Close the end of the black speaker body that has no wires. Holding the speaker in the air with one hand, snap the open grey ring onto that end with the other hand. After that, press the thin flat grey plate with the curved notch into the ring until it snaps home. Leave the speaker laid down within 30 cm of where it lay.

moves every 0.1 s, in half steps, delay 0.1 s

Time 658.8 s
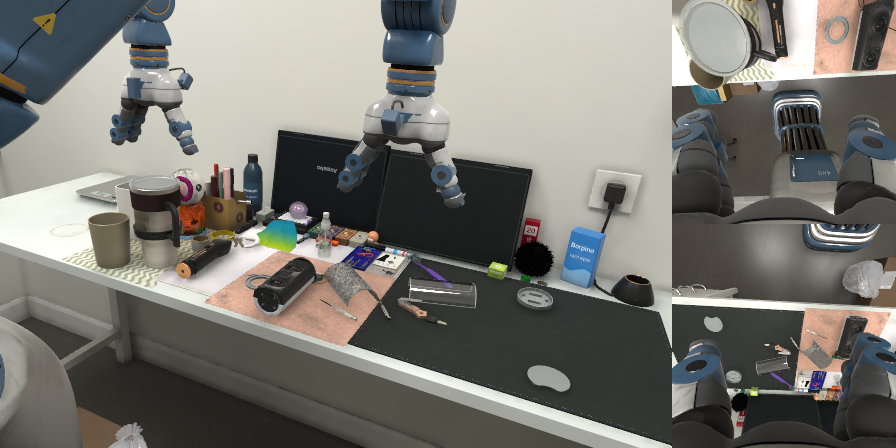C521 R523544404500600500409500542115t500428616i515570617m485570617e483465342 L425545457500600500591500458115t500572616i515429617m485429617e376464402

hold
R500504500 L500504500
R500518500e500518500 L500518500e500518500
R500534497e500534500 L499534498e500534500
R500546497e500542500 L499546498e500542500
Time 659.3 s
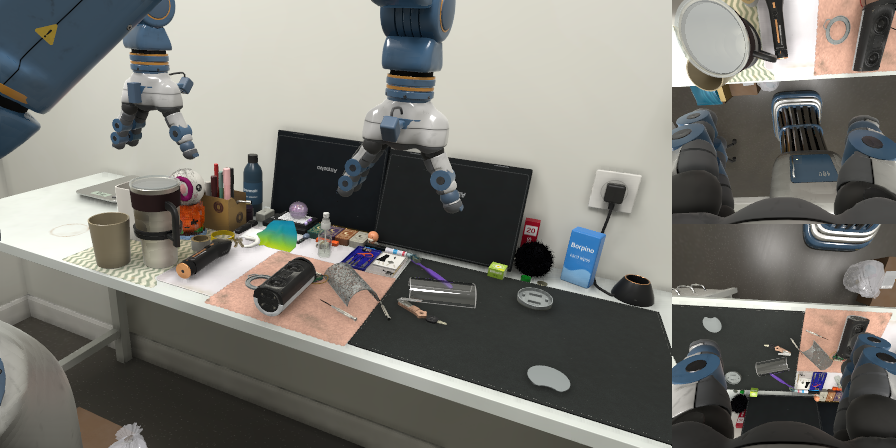C521 R523547404500600500409500542115t500428616i515570617m485570617e484466342 L425548457500600500591500458115t500572616i515429617m485429617e377466402

R500548500e501542502 L500546500e501542502
R500544500e501542502 L500544500e501542502
R500536500e500540500 L500538500e500540500
R499536498e499538498 L499536498e499538498
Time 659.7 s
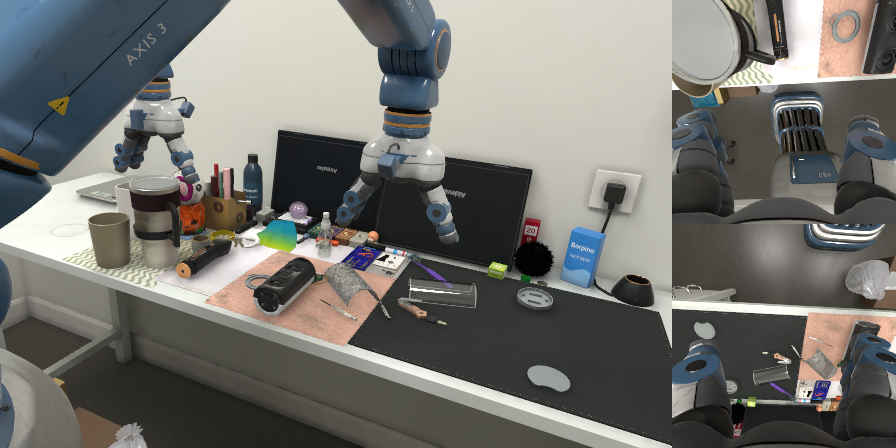C521 R523558404500600500409500542115t500428616i515570617m485570617e484476343 L425558457500600500591500458115t500572616i515429617m485429617e377475403

R499534498e499538498 L499534498e499538498
R500524500e498536497 L499526498e498536497
R500510500
hold
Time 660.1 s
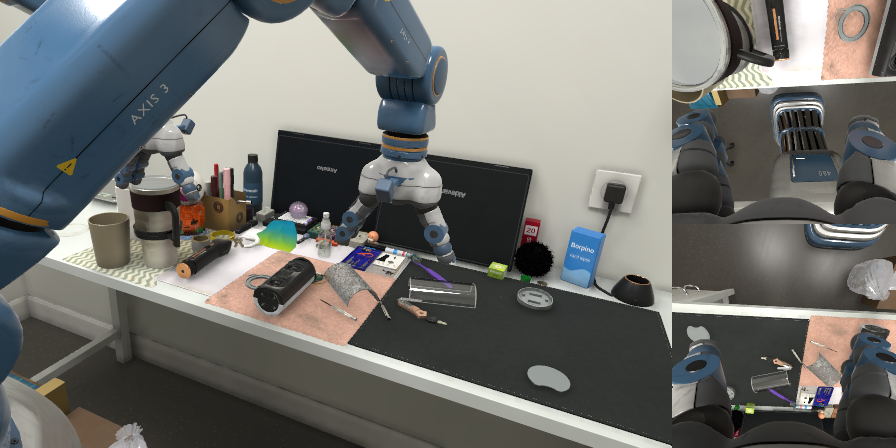C521 R523564404500600500409500542115t500428616i515570617m485570617e484484342 L425565457500600500591500458115t500572616i515429617m485429617e377484402

hold
L500502500
hold
hold
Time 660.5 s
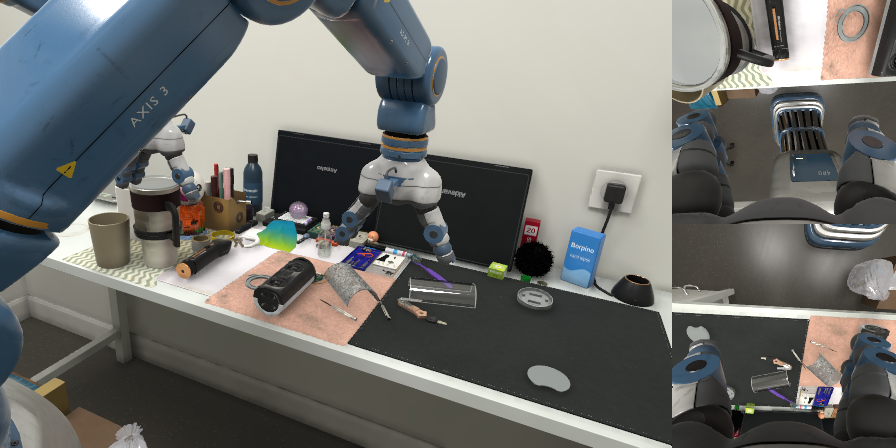C521 R523564404500600500409500542115t500428616i515570617m485570617e483485342 L425565457500600500591500458115t500572616i515429617m485429617e376484402

hold
hold
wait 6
R494502505500504500500t500502500i500497500m500497500 L506496501503500498500t500498500i500504500m500504500
R488506511498508501500t500509500i500491500m500491500 L511490502508498497500t500495500i500505500m500505500
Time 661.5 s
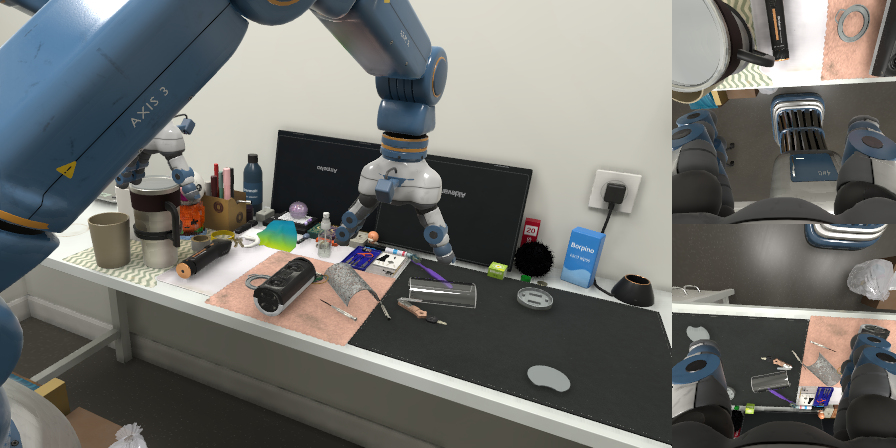C521 R523564404500600500409500542115t500428616i515570617m485570617e483485342 L425565457500600500591500458115t500572616i515429617m485429617e376484402

R480512520497516502500t500512500i500488500m500488500 L518484504514498495500t500495500i500505500m500505500
R473516531495522504500t500511499i500489499m500489499 L525478506518498491500t500495500i500504500m500504500
R465520537495528506500t500510499i500490499m500490499 L529474508521496491500t500498500i500500499m500500499
R461522542495532506500t500511500i500489500m500489500 L529476508521496491500t500493502i500506501m500506501
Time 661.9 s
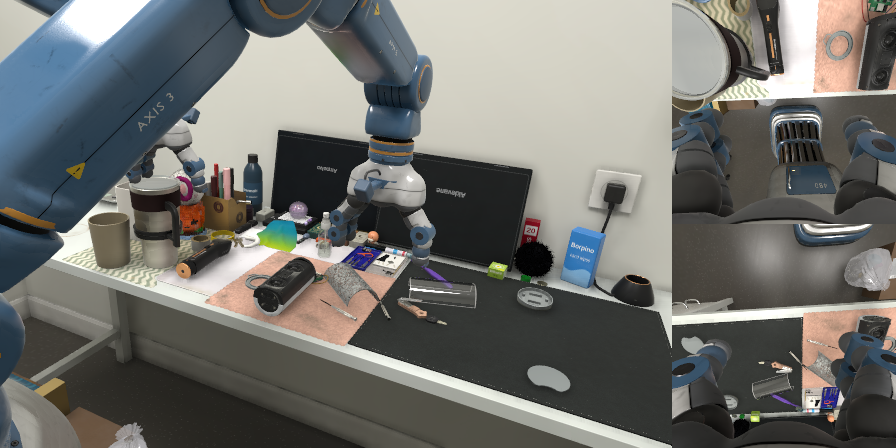C521 R518567409497600497416499554096t500440616i515558618m485558618e483487347 L429561458505599512592500460108t500566616i515436618m485436618e376482399

R460524543495534506500t500512499i500488499m500488499 L522482506517498492500t500498500i500501500m500501500
R458526544495534506500t500512497i500488497m500488497 L512488503509498496500t500494501i500505501m500505501
R458526544496532508500t500512495i500488495m500488495 L506494501t500488502i500509502m500509502
R458524544496532508500t500507498i500496500m500496500 L502498499502500499500t500499500i500501500m500501500
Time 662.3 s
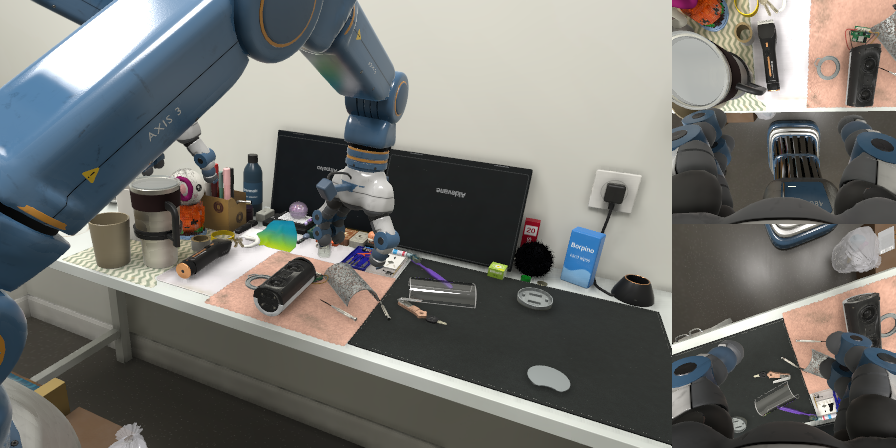C521 R509573419491599494433498574070t500453615i515546616m485546616e481492356 L434557459509597522592500462101t500562617i515438618m485438618e377479395

R460524543496534508500t500513498i500490499m500490499 Lt500504499i500498499m500498499
R460524543496534508500t500504498i500496498m500496498 Lt500507498
R460524543497532510500t500508498i500493498m500493498 L500500500
R460524543499532508500t500497499i500502499m500502499
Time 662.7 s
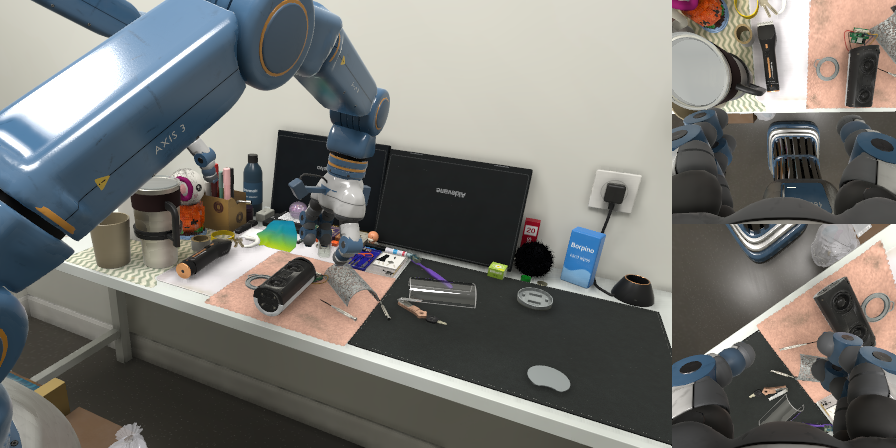C521 R501578428484599494452497588054t500462612i515538615m485538615e479498364 L434557459510597522592500462100t500562617i515439618m485439618e377479395

R460524543499534508500t500500499i500501499m500501499
R460524543500534510500t500507497i500494498m500494498
R460526543502534509500t500500499i500500499m500500499
R460524543502534509500t500506498i500495499m500495499
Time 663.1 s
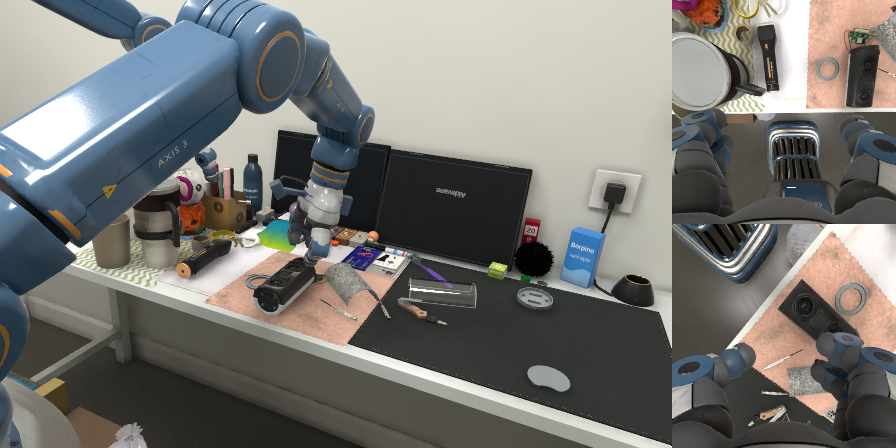C521 R491584439475597499480496598048t500465610i515536612m485536612e477505371 L434557459510597522592500462103t500564616i515438617m485438617e377479395

R460524543502532509500t500495500i500503499m500503499
R459524541502532509500
R459524541502534509500
R460524543504534509500i500502500m500502500
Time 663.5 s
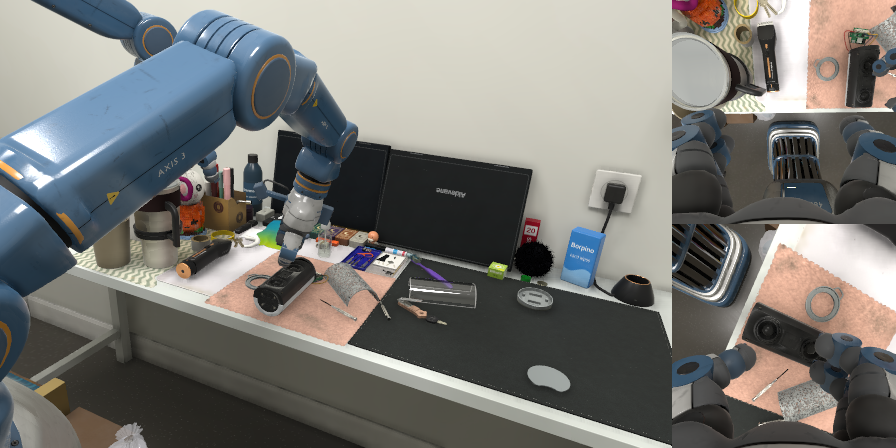C521 R482590448470595507506495600051t500463610i515536612m485536612e475510376 L434557459510597522592500462103t500564616i515438617m485438617e377479395

R460524543504532509500
R461522542503532508500
R463522538505530506500
R469518531505526506500
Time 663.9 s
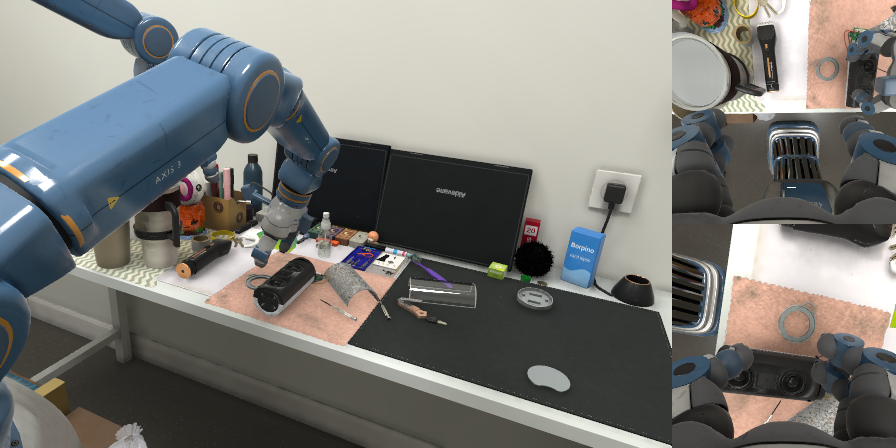C521 R473595458467593517531493595054t500461610i515538612m485538612e471514380 L434557459510597522592500462103t500564616i515438617m485438617e377479395

R479512521504518505500
R488506514501510502500
R494502505
hold
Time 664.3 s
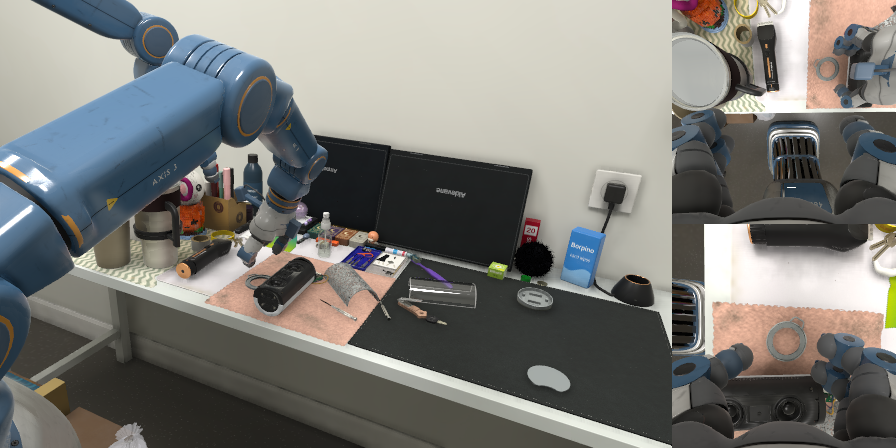C521 R469598462467592523542493590054t500461610i515538612m485538612e469516382 L434557459510597522592500462103t500564616i515438617m485438617e377479395

hold
R500500500
hold
hold
R498506501
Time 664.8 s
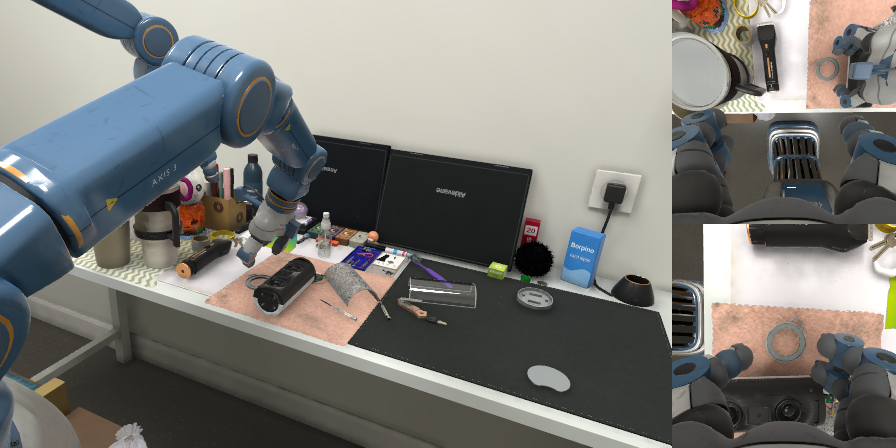C521 R469598463467592523542493590054t500461610i515538612m485538612e469516382 L434557459510597522592500462103t500564616i515438617m485438617e377479395

R498516507
R497528512
R497538515
R495542514
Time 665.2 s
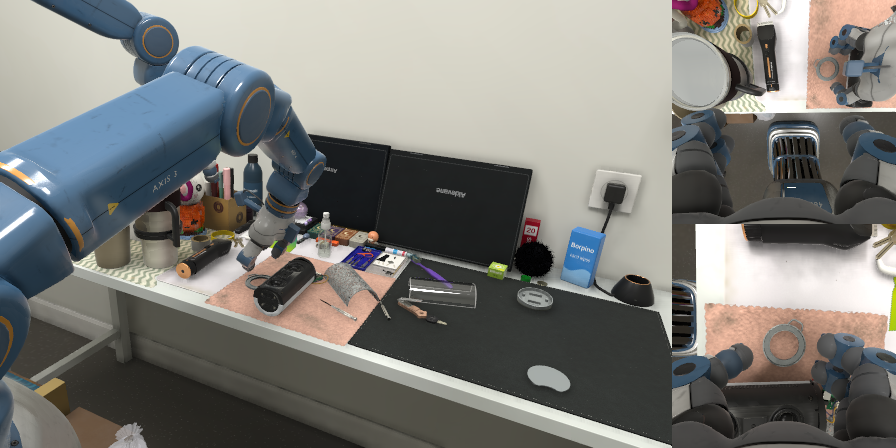C521 R468602464467592523542493590054t500461610i515538612m485538612e469519384 L434557459510597522592500462103t500564616i515438617m485438617e377479395

R496538511
R499530506
R500522500
R500512500
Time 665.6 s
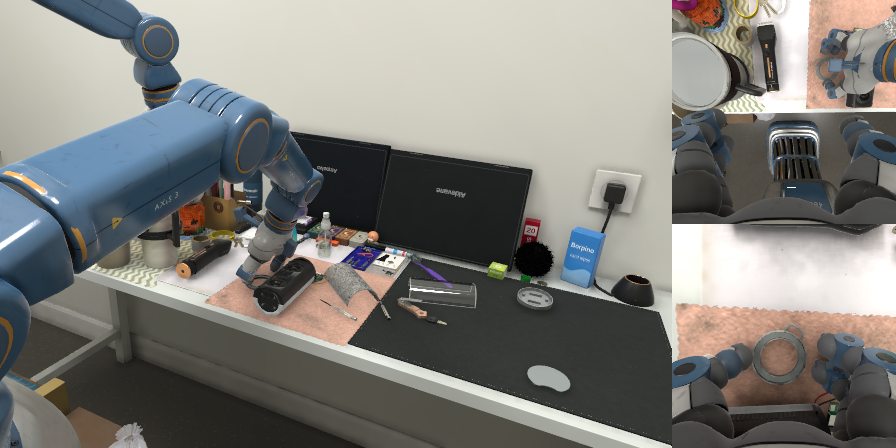C521 R468610466467592522542493591054t500461610i515538612m485538612e468528387 L434557459510597522592500462103t500564616i515438617m485438617e377479395

R499506498
hold
hold
hold
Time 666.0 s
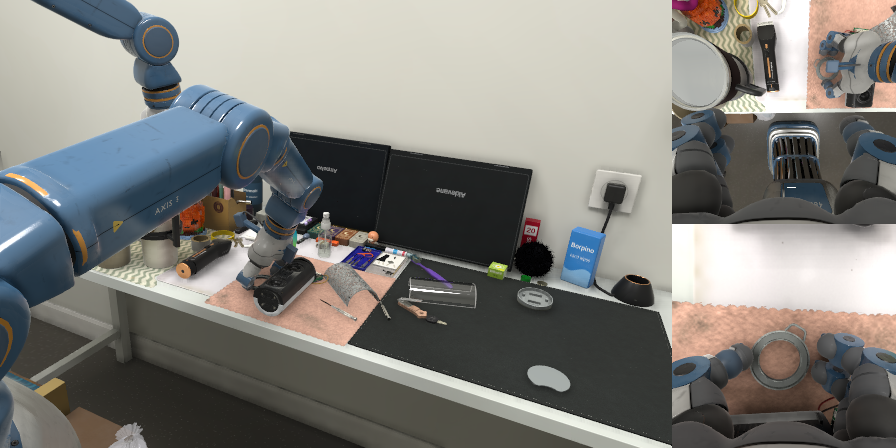C521 R468612466467591523542493590054t500461610i515538612m485538612e468529387 L434557459510597522592500462103t500564616i515438617m485438617e377479395

R500500500
Rt500503498i500497498m500497498
Rt500505498i500492498m500492498
R500502500
Rt500505499i500496499m500496499
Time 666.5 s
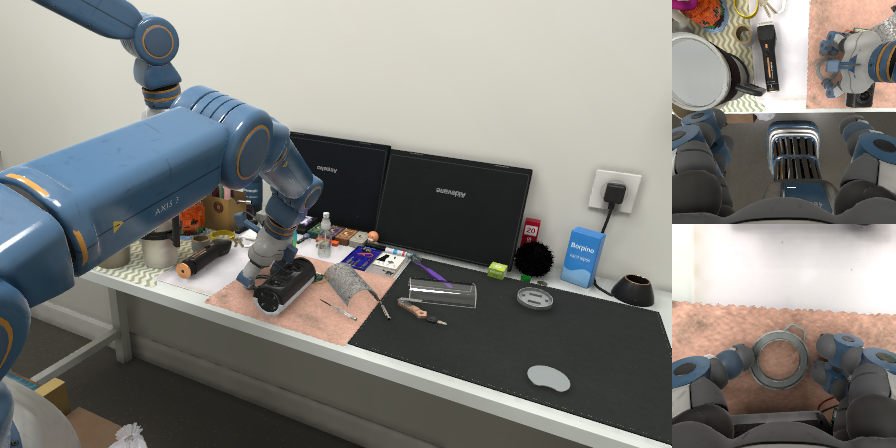C521 R468612467467592523542493590052t500462609i515537611m485537611e468529387 L434557459510597522592500462103t500564616i515438617m485438617e377479395

Rt500505499i500496499
Rt500502499i500499499m500498499
Rt500504498i500497499m500495498
Rt500506497i500496498m500492497
Rt500507497i500495498
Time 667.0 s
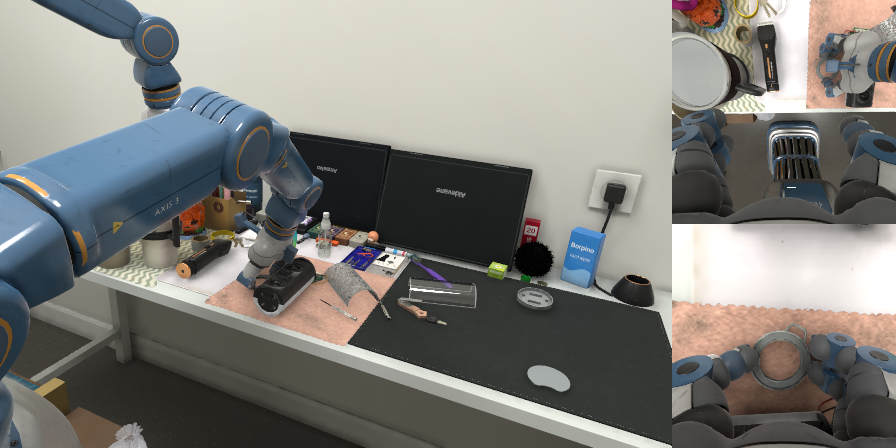C521 R468613467467592523542493590044t500465608i515530609m485534610e468529387 L434557459510597522592500462103t500564616i515438617m485438617e377479395

hold
Rm500491497
hold
hold
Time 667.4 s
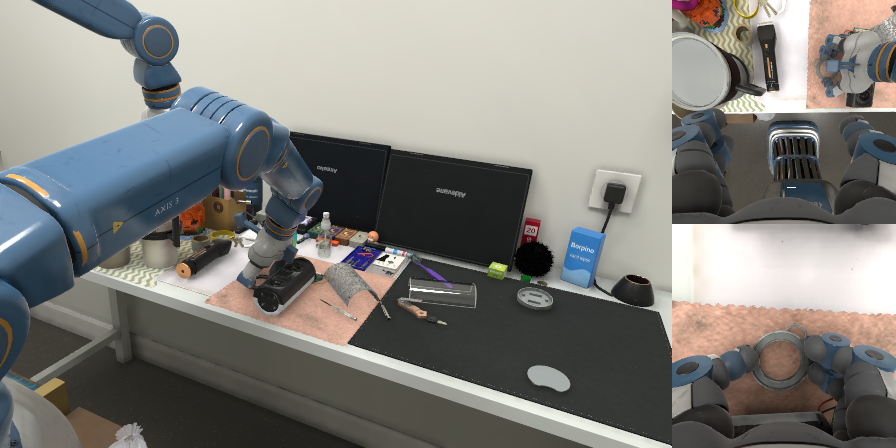C521 R468613467467592523542493590041t500466608i515526607m485534610e468529387 L434557459510597522592500462103t500564616i515438617m485438617e377479395

R499498498
R499496498
R500488500
R500480500
R500470500
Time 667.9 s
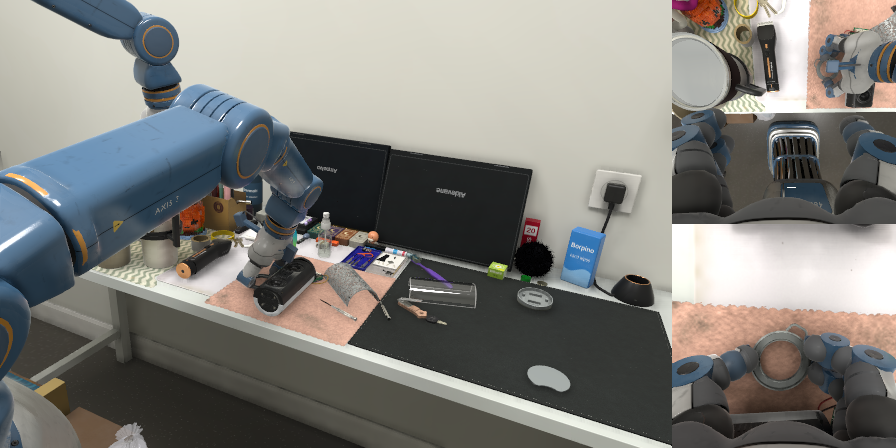C521 R468612466467592523542493590041t500466608i515525607m484534611e468528387 L434557459510597522592500462103t500564616i515438617m485438617e377479395

R500462500
R500456500
R499454498
R499458498
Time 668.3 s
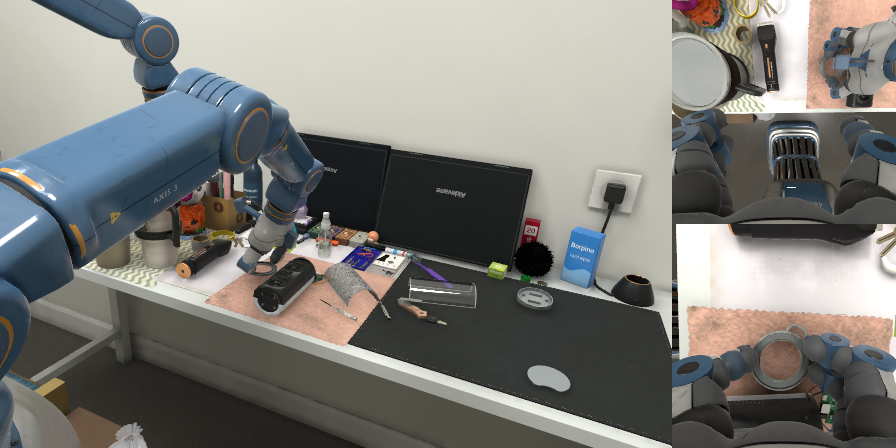C521 R468605467467591523542493590041t500466608i515525607m484534611e468523386 L434557459510597522592500462103t500564616i515438617m485438617e377479395

R499466498
R500474500
R500484500
R500492500
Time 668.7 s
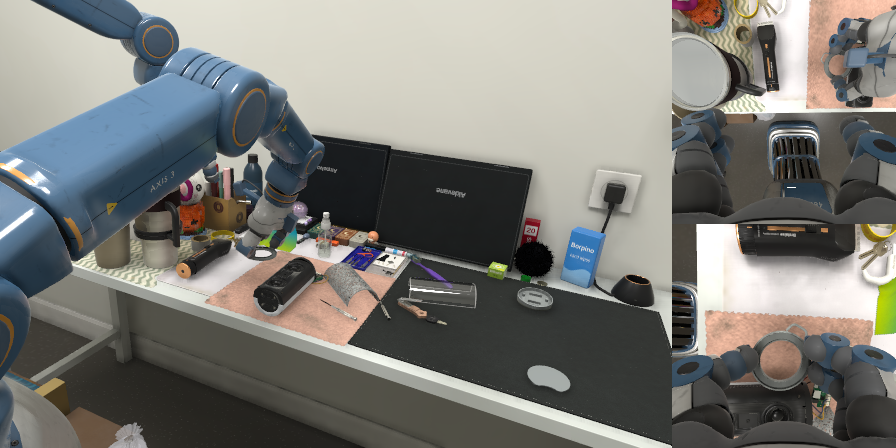C521 R468596466467592523542493590041t500466608i515525607m484534611e467519384 L434557459510597522592500462103t500564616i515438617m485438617e377479395

hold
hold
R506492491
R511484479
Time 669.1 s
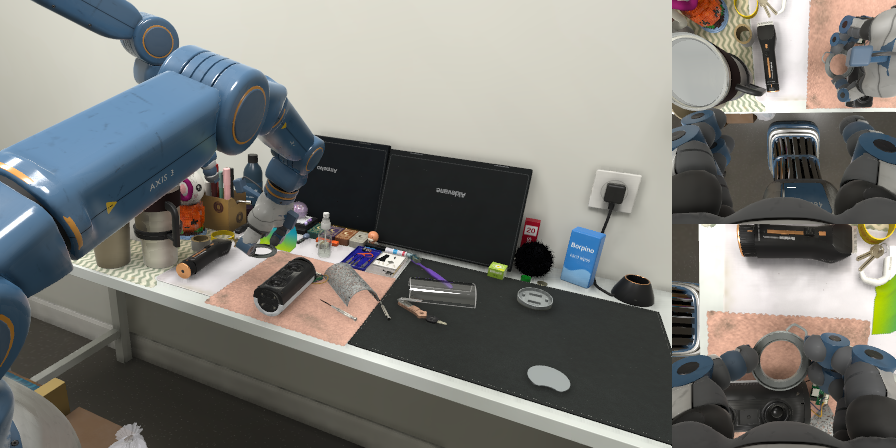C521 R468595467467592523542493590041t500466608i515525607m484534611e467518384 L434557459510597522592500462103t500564616i515438617m485438617e377479395

R521472459
R530462444500498500500
R535456431t500506498m501490496
R536452422500496500500
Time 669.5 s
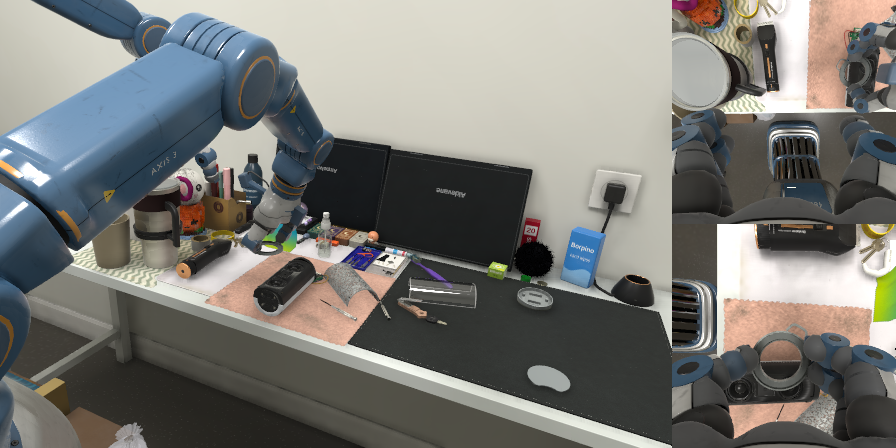C521 R471591460467591523542493591041t500466608i515525607m484534611e471509378 L434557459510597522592500462103t500564616i515438617m485438617e377479395

R534450416 L506504498
R530452414498496501500 L515510493
R528454411498496501500 L534520489
R523456407500496500500 L552532483
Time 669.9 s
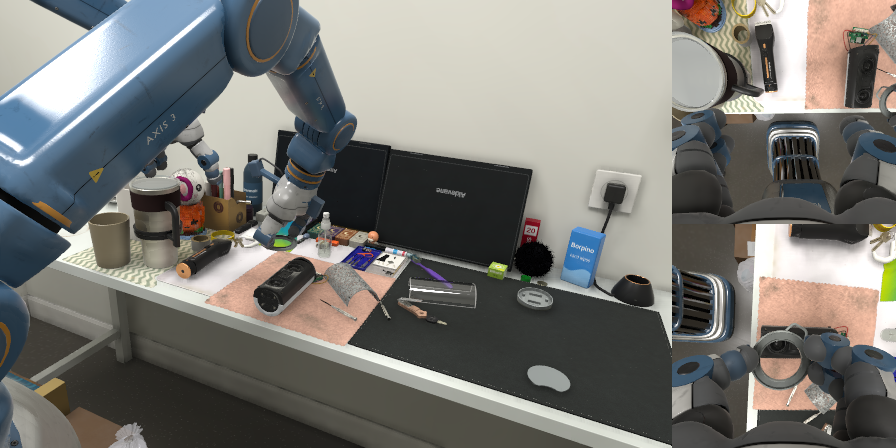C521 R480579440466591522540493592041t500466608i515525607m485534611e476494363 L435559459509597522592500462103t500564616i515438617m485438617e378480395

R516460405500496500500 L569544478
R509462403498496501500 L579550475
R501466402498496501500 L583554474
R496468402498496501500 L585554473
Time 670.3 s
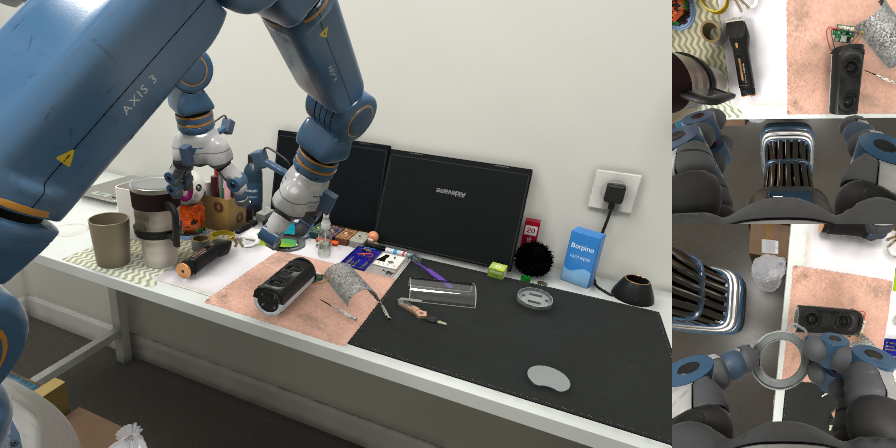C521 R484570419465591522537492593041t500466608i515525607m485534611e477482345 L450568455509597522592500462104t500564616i515438617m485438617e390486396

R491474409497496500500 L585552473
R488480421499496498500 L583552474
R490486444500496500500 L576548477
R495492466 L563540480
